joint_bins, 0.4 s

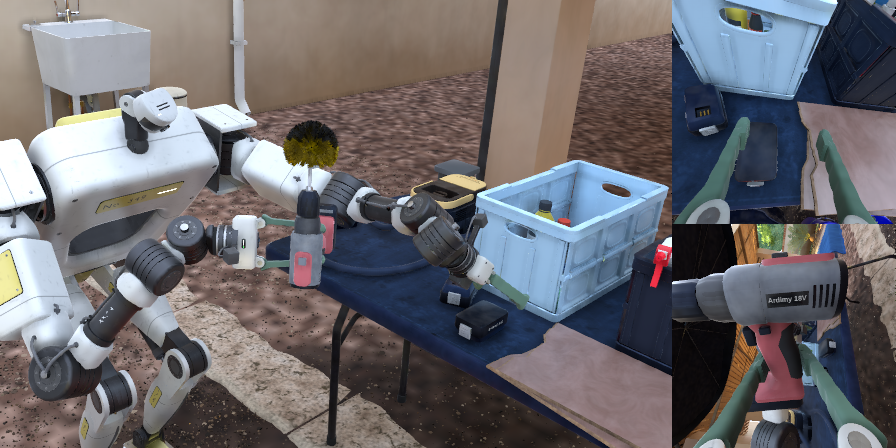R joints 88 6 -35 118 -34 -49 -51, 690 100 259, 68 73 0, 23 -21 -95, 43. L joints 125 10 -42 32 -32 -102 -64, 895 448 120, 15 75 -64, 99 -14 7, 104. Torso joints 167. Camera 1586 -753 849, -64 65 -40, 70 72 4

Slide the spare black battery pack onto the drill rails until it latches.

124 125 127 132 137 114 129 69 118 118 179 133 135 97 129 214 128
